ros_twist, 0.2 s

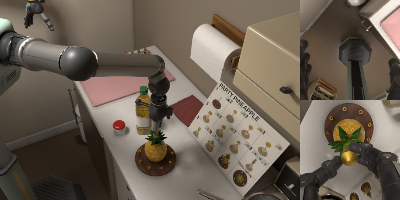R 148 -711 216, 1 0 -100, 100 0 1, 21, tips 0 -21 144, 23 8 146, 0 18 147, -23 78 145. L 570 125 308, 0 0 -100, 0 -100 0, 126, tips 0 76 145, 23 -74 147, 0 -74 147, -23 -74 147. Base. Camera -616 -944 1113, 69 24 -68, 33 -94 0

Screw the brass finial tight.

right_twist: {linear: {x: -0.012, y: 0.002, z: -0.001}, angular: {x: 0.06, y: 0.01, z: -2.04}}
right_gripper: {position: 0.006}
right_thumb: {thumb_x: 0.000, thumb_y: 0.000, thumb_z: 0.000}
right_index: {index_x: 0.000, index_y: 0.000, index_z: 0.000}
right_middle: {middle_x: 0.000, middle_y: 0.000, middle_z: 0.000}
right_ring: {ring_x: 0.000, ring_y: 0.000, ring_z: 0.000}
left_twist: {linear: {x: 0.000, y: 0.000, z: 0.000}, angular: {x: 0.00, y: 0.00, z: 0.00}}
left_gripper: {position: 0.126}
left_thumb: {thumb_x: 0.000, thumb_y: 0.000, thumb_z: 0.000}
left_index: {index_x: 0.000, index_y: 0.000, index_z: 0.000}
left_middle: {middle_x: 0.000, middle_y: 0.000, middle_z: 0.000}
left_ring: {ring_x: 0.000, ring_y: 0.000, ring_z: 0.000}
cmd_vel: {linear: {x: 0.000, y: 0.000}, angular: {z: 0.00}}
